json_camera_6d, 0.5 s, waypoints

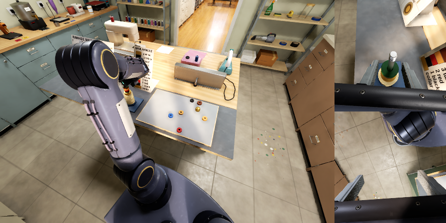R 348 241 195, 0 63 78, -82 -45 36, 110. L -254 -166 736, -58 14 80, 56 -65 52, 47. Camera 653, 0 -62 -78
{"right": {"position": [0.348, 0.241, 0.195], "rotation": [-0.574, 0.638, -0.513, -0.819, -0.448, 0.359], "gripper": 0.110}, "left": {"position": [-0.254, -0.166, 0.736], "rotation": [-0.593, -0.746, -0.302, 0.557, -0.651, 0.516], "gripper": 0.047}}

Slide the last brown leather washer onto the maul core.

{"right": {"position": [0.348, 0.241, 0.195], "rotation": [-0.574, 0.639, -0.512, -0.819, -0.448, 0.359], "gripper": 0.110}, "left": {"position": [-0.069, -0.128, 0.751], "rotation": [-0.487, -0.841, -0.235, 0.723, -0.539, 0.432], "gripper": 0.047}}
